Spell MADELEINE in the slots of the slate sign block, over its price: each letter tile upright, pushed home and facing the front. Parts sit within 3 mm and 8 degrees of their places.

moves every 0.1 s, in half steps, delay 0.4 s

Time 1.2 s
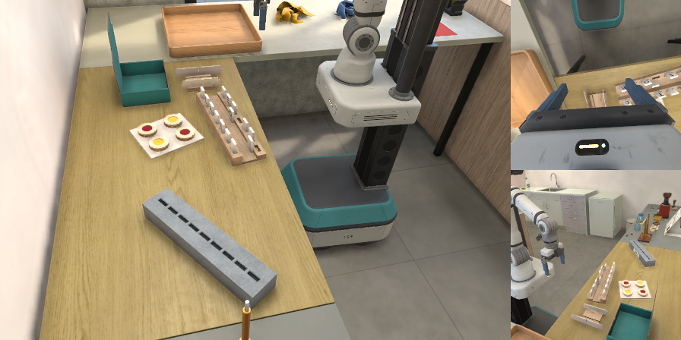C543 R510644594499600500516500401110e598552597

hold
B500500503
B501500511
B503500524
R499500498 B504500540
B505500556
B506501570
R499500498 B508501582
B508501592
R501500497 B509502603
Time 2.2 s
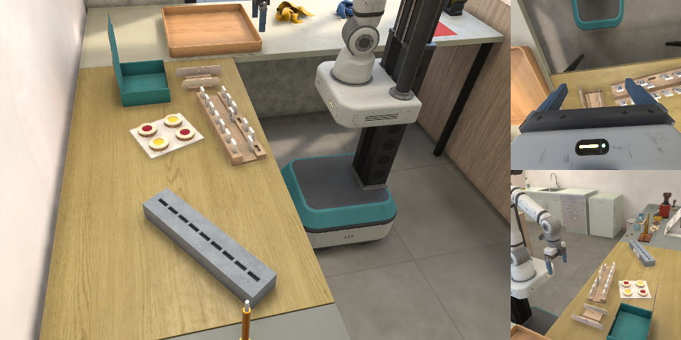C543 R510644589499600500520500402110e597552596

B510503610
R502500499500498500500 B510503616
B510504616
R500500500 B509504612
B509506606
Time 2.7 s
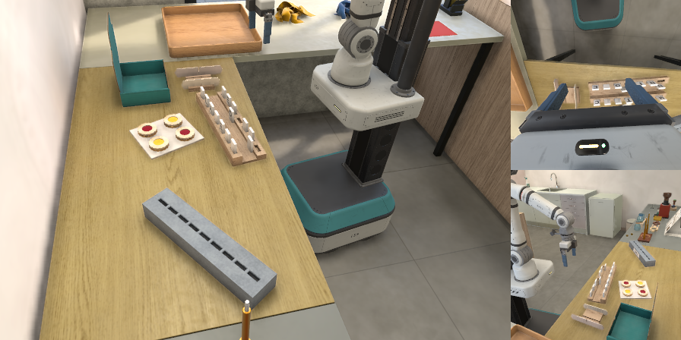C543 R511644565499600500541500409110e595552591

B509507597
B506506588
B506509577
B506510564
R497502499 B504509553
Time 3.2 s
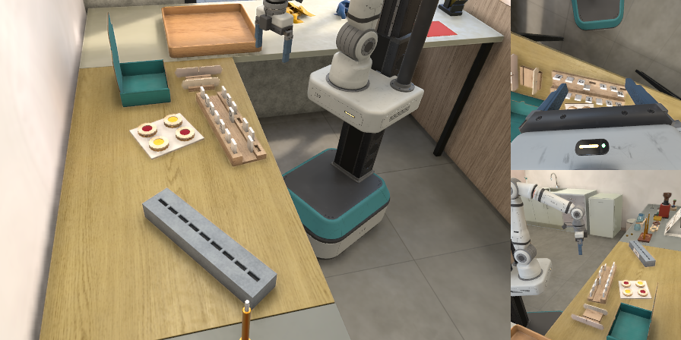C543 R521644533499600500568500426110e593552584

B504511540
R499500498500502500500 B504511524
B505511514
R498498507 B511511512
B521511513
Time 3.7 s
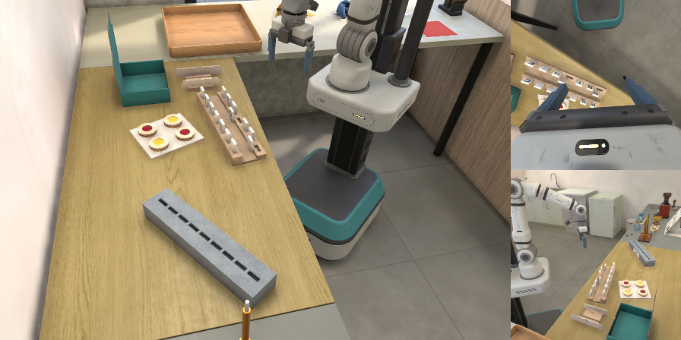C543 R532643517500600499581500441110e593552580

B532510511
B541509509
B547508512
B551508517
B553508520
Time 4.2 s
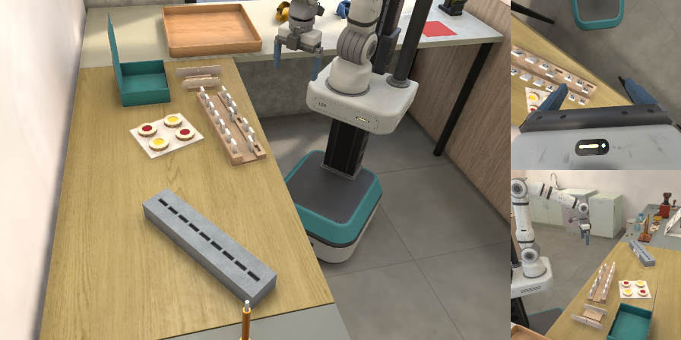C543 R536644506499600499585500447110e592552575

B553507521
B550507521
B545507518
R500500500 B538507514
B529508507
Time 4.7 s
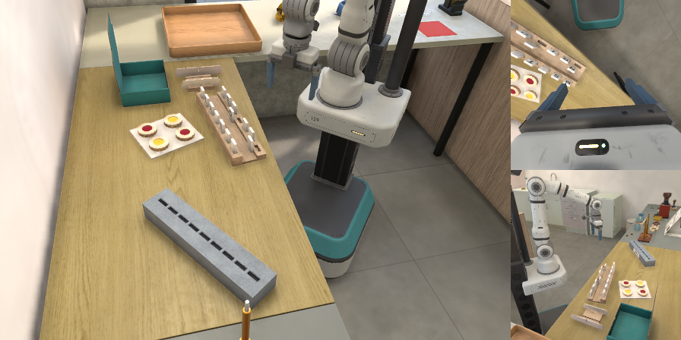C543 R530644479500600499589500454110e582552553

B519508500
hold
hold
hold
hold
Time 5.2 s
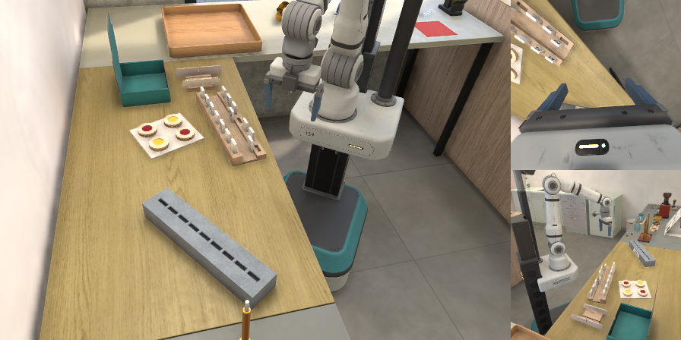C543 R529644457500600499592500462110e574552534

hold
hold
hold
R487500504500502500460 B500500500
R471500507500506500460
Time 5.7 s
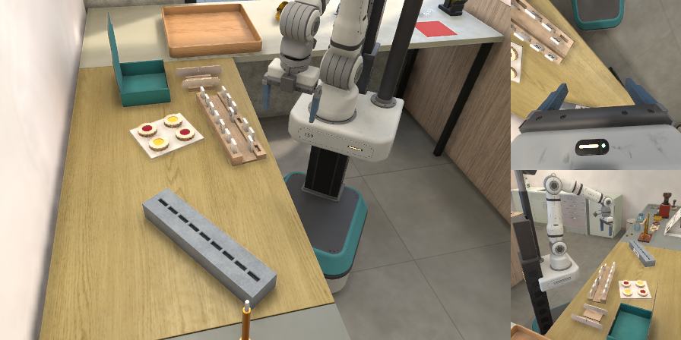C543 R528644456500600499592500461110e573552532

R447502510502522499460
R428502516504540499460
R408502522507558496460
R399502525506572494460
R395502524506578494460
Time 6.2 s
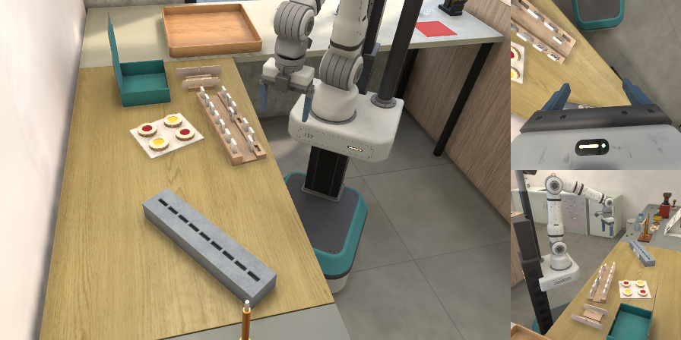C543 R524644457500600499591500458095e572552531

R395502524506578494460
R396504522506578494500
R396504522504578492500
R402502522502574493500
R408502520500568494500
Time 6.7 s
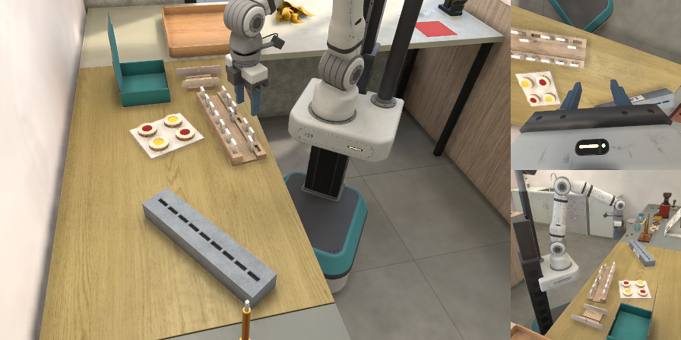C543 R500644463506600503553499415050e562554522

R421502516501552496500
R437502513501532497500
R457500509500516500500
R473500506
R484500503
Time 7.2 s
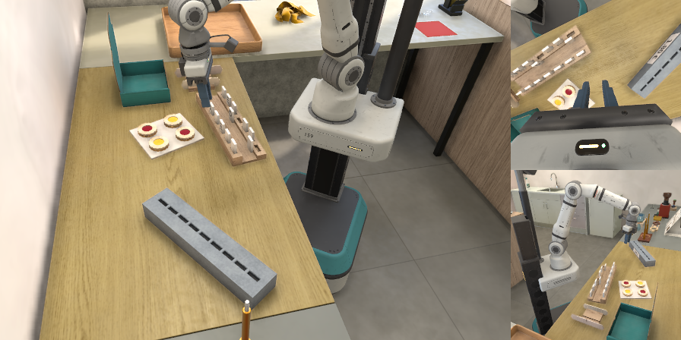C543 R474645469514599498490500401024e544559516

R488500502500500500500
hold
R496500501
hold
hold
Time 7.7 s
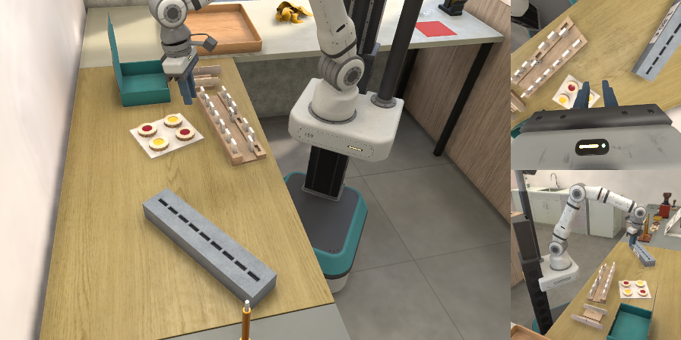C543 R465645471515599497479500402024e536563515

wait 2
R509508503500494500500
R521518508501482502500
R533528513499452504500
R538534515499422504500
R539538517500406506500
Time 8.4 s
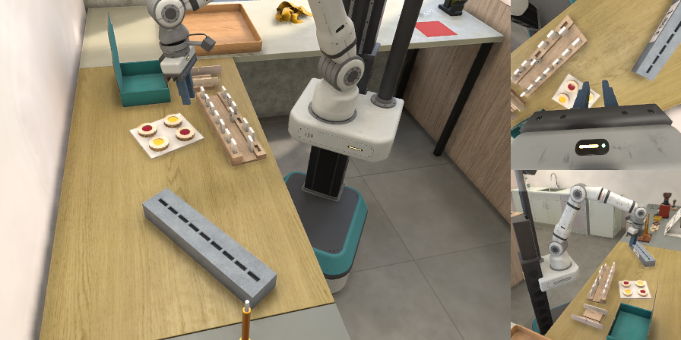C543 R464646471515599497479500402024e535563515

R539540517498400507500
R541538517495398506500
R540538515495398504500
R538538513495398504500
R540538513493398504500
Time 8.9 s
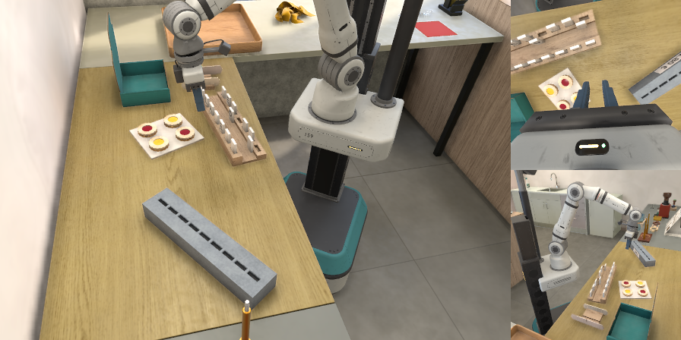C543 R472653474511599503528500404024e541561516

R539538511492398502500
R539540511494400500500
R536546510493406498500
R535550510493416498500
R526548509496446499500
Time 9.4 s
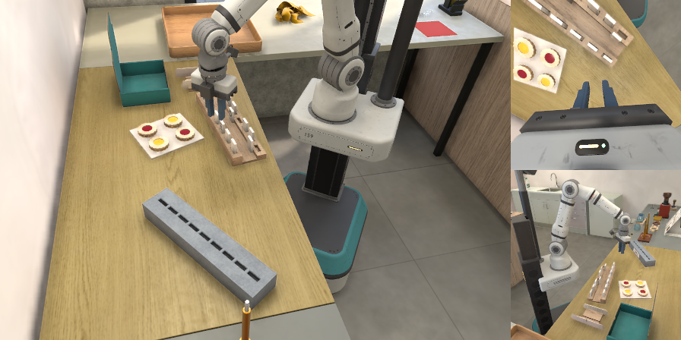C543 R482663477502600505593500463024e549557519

R516540505498476501500
R509530501500494500500
R504518501
R500510500
hold
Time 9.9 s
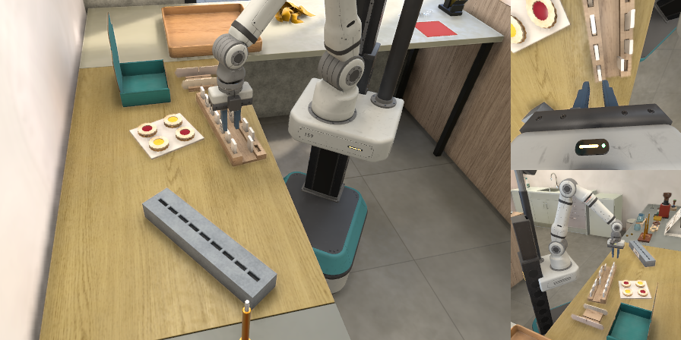C543 R491675480500600500593500536024e551557520

R500502500
hold
hold
R503514501
R505530503
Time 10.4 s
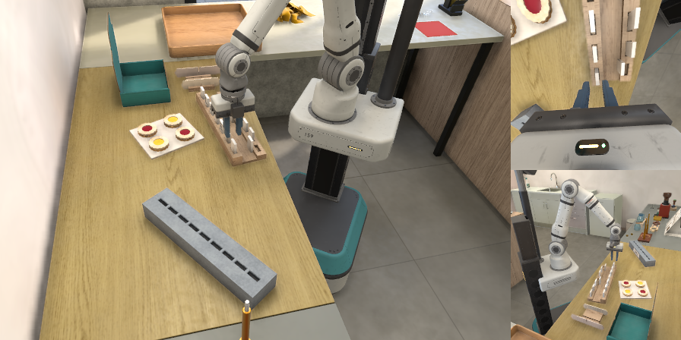C543 R492680480500600500592500538024e549557518

R503546501
R500548500
R500538500
R500522500
R501510502
hold
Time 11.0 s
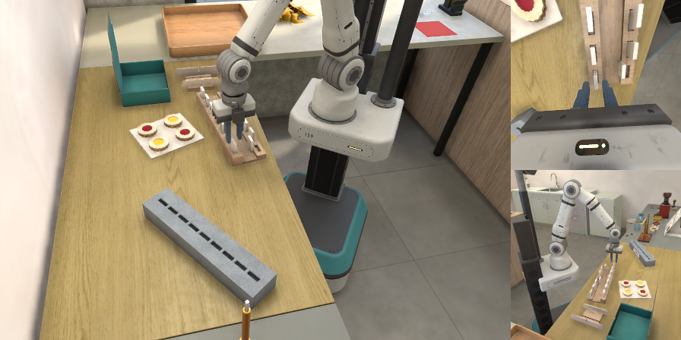C543 R493685480500600500592500538024e546559516

R500500500
R500498500500500500477
hold
R500500500
hold
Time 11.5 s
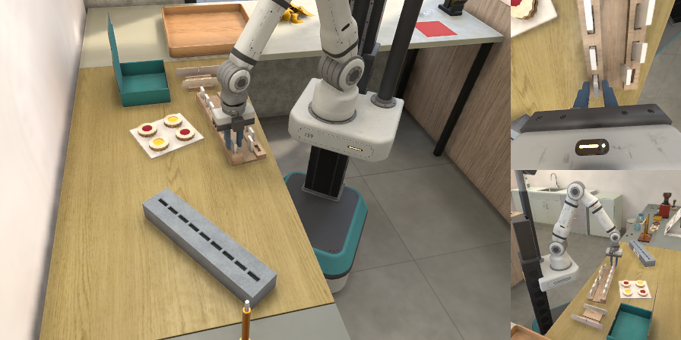C543 R493691481500600500592500538024e542560514

hold
hold
hold
hold
R500486500
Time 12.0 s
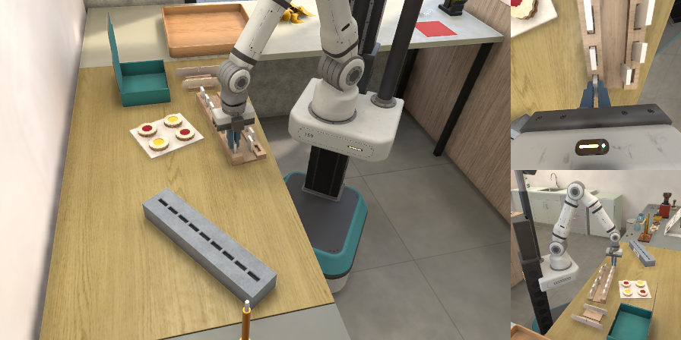C543 R493691481500600500592500538007e542560514

R500466500
R501438497
R502418493
R505414469500498500500
R508424439499494498500
R511452402501488497500
R514478376500484500500
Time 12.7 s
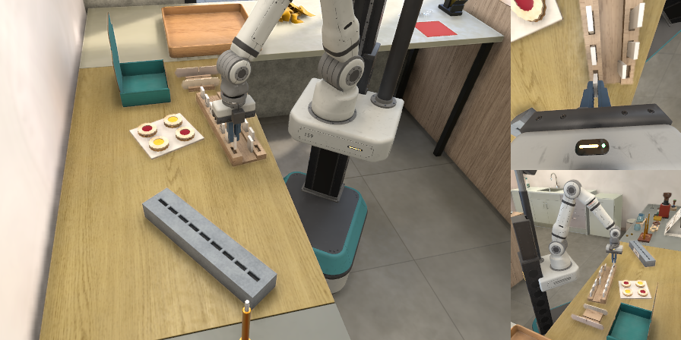C543 R493682480500600500592500538007e546558517

R518498362500484500500
R519502360500484500500
R517502359498482501500
R516504357497480499500
R519504358497482499500
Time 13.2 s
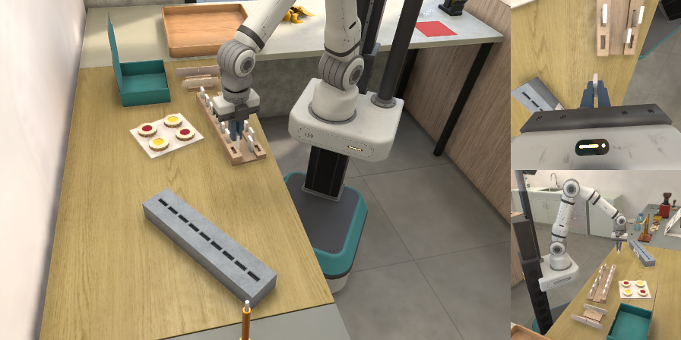C543 R496669458500600501589500546007e552558514

R519504358498482501500
R519502358498482501500
R517504359498482501500
R515504359500482500500
R516504363500482500500
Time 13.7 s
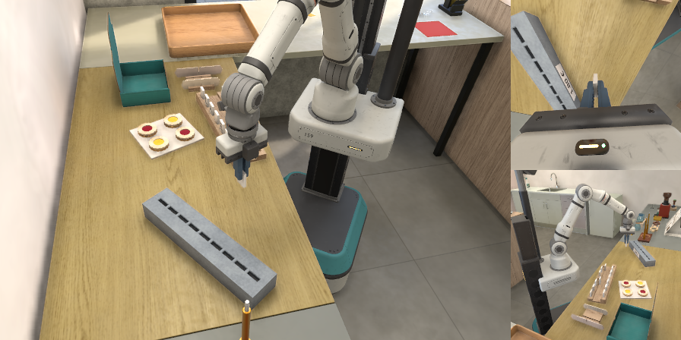C543 R500669422500600501580499560007e546567493

R516504376497486499500
R513506395497490499500
R509510420
R506514439
R503516463498500501500
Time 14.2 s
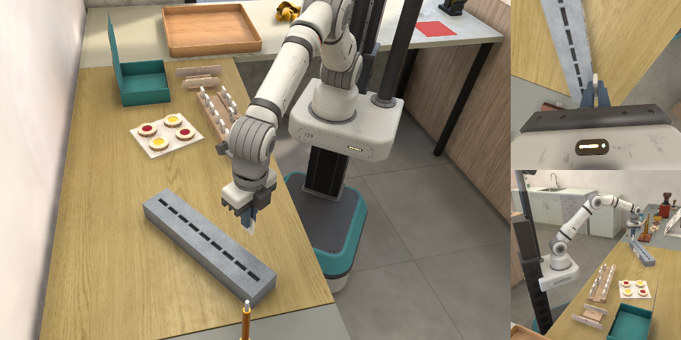C543 R505670386500600501570499572007e543584469

R502514485
R499510498
R498508501
hold
hold
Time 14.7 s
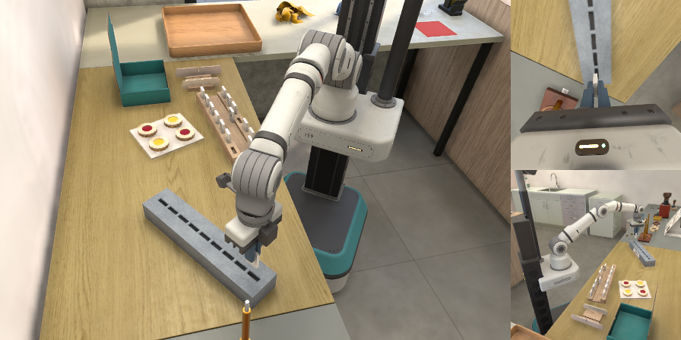C543 R507673370500600500567499574007e542603455

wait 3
R503502501
R506506500
R507512502
R507518502
R504524501
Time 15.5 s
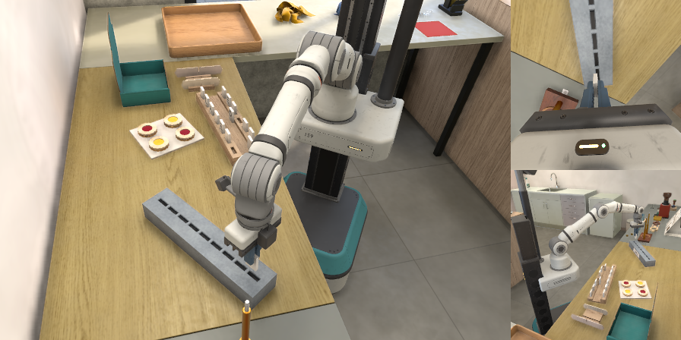C543 R507674370500600500567500574007e542603455

R502526499
R500526500
R500522500
R501520502
R500518500
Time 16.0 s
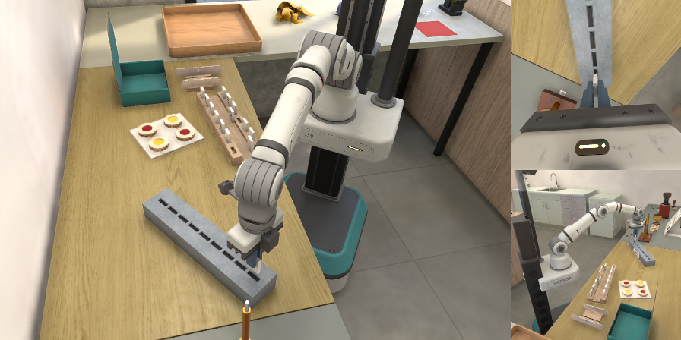C543 R508678370500600500567500574007e542603455

R500516500
R500516500
R501516502
R500522500
R500522500
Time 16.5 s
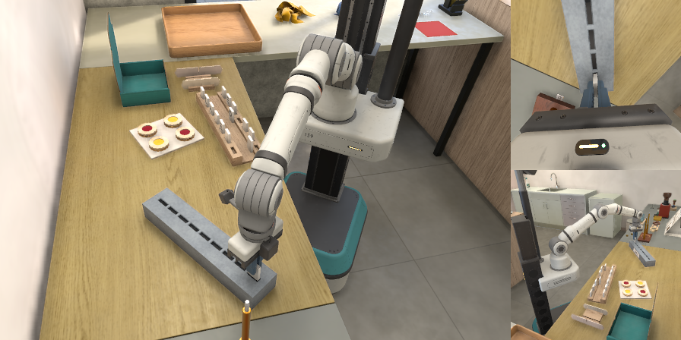C543 R508684370500600500567500574007e542605454

R500524500
hold
hold
R500520500
R500522500
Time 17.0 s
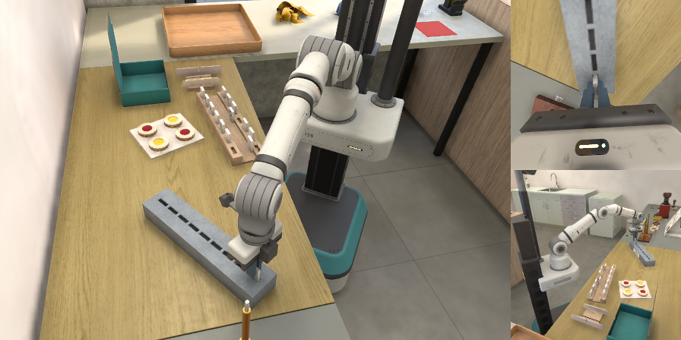C543 R508686370500600500567500574007e542606454

hold
hold
R500512500
R500504500
R500500500
R500498500
R500496500
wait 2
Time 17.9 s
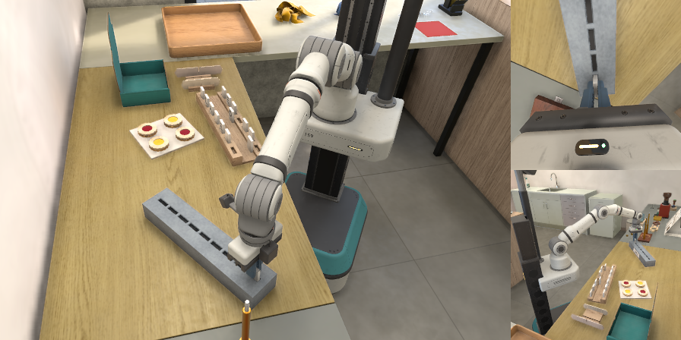C543 R508687370500600500567500574007e542606454

R500496500500500500516
hold
hold
hold
hold
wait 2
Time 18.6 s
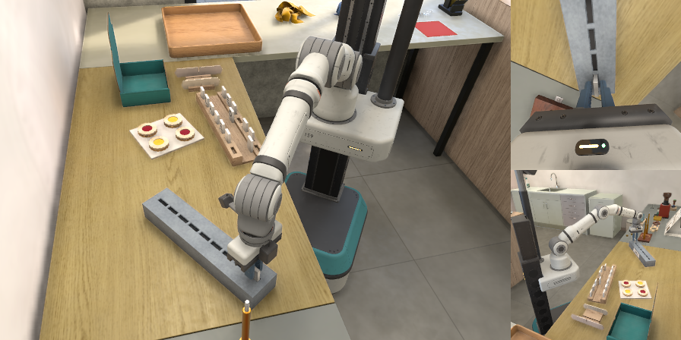C543 R508686370500600500567500574020e542606454

hold
R501486502
R501468504
R498448513
R493440531
R483450568500502500500
R477470601500504500500
R472490626500508500500
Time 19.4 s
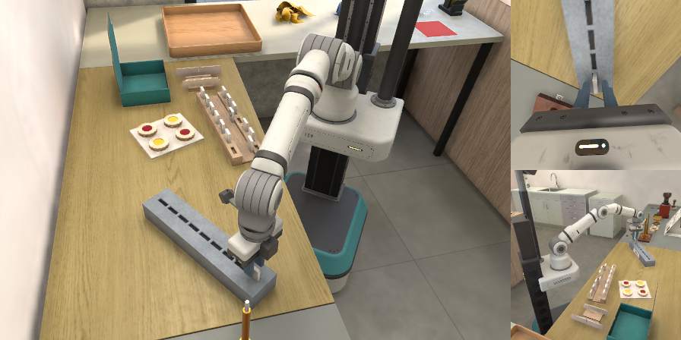C543 R508682370500600500567499574023e542604454

R471498635500510500500
R470502639500512500500
R470502639502514499500
R470504639502514499500
R469504637503512501500
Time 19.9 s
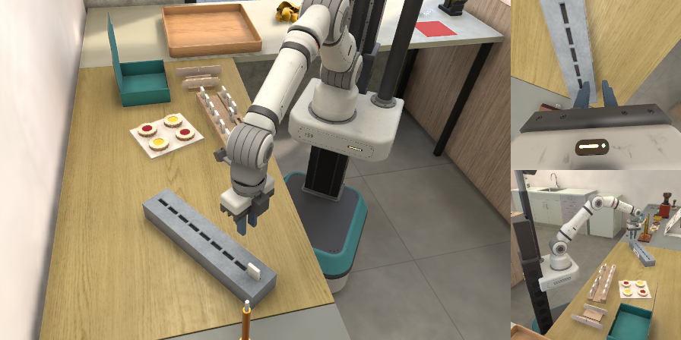C543 R503674393500600500570500571023e542586469

R470502639501512502500
R470502639500512500500
R468502640502512499500
R468504638502512499500
R469504637502514499500
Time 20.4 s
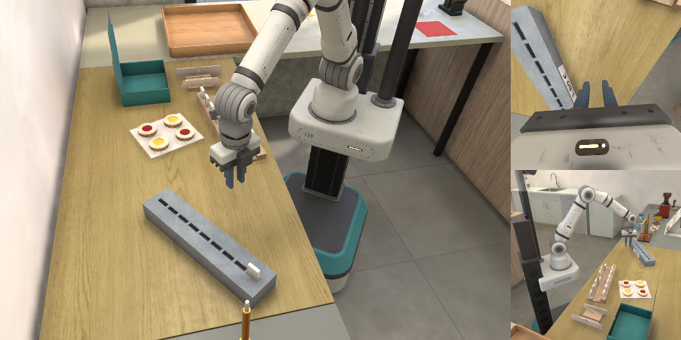C543 R495675428500600500578500563023e543569491

R469502637502514499500
R468502638503512501500
R467502636503512501500
R468502638501512502500
R468502638500512500500
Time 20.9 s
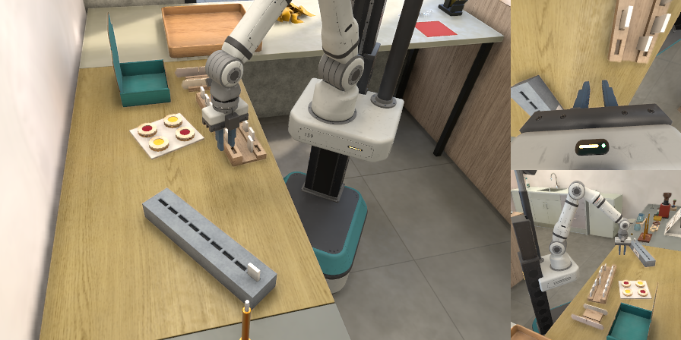C543 R488675464500600499585500553023e545561510

R467504636502512499500
R468504632502512499500
R470508618503508501500
R476512604503504501500
R480522576
